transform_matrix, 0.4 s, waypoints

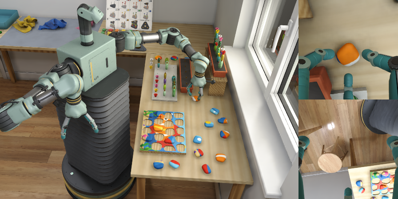R 279 -358 262, 0 0 -100, 17 99 0, 142, tips 0 -82 147, 71 41 147, -71 41 147. L 506 430 43, 0 0 -100, 77 -64 0, 56, tips 0 36 147, 31 -18 147, -31 -18 147. Base. Camera 1037 -974 1181, -42 66 -63, 83 55 2
right matrix: -0.985 0.172 0.001 0.279 0.172 0.985 0.000 -0.358 -0.001 0.000 -1.000 0.262; gripper: 0.142; thumb: 0.000 -0.082 0.147; index: 0.071 0.041 0.147; middle: -0.071 0.041 0.147
left matrix: 0.636 0.772 0.004 0.506 0.772 -0.636 0.002 0.430 0.004 0.002 -1.000 0.043; gripper: 0.056; thumb: 0.000 0.036 0.147; index: 0.031 -0.018 0.147; middle: -0.031 -0.018 0.147
base: 0.000 0.000 0.000

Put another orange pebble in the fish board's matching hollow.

right matrix: -0.985 0.172 0.000 0.279 0.172 0.985 -0.001 -0.359 -0.001 -0.001 -1.000 0.262
left matrix: 0.642 0.767 0.003 0.504 0.767 -0.642 0.001 0.430 0.002 0.002 -1.000 0.016; gripper: 0.058; thumb: 0.000 0.037 0.146; index: 0.033 -0.019 0.147; middle: -0.032 -0.018 0.147
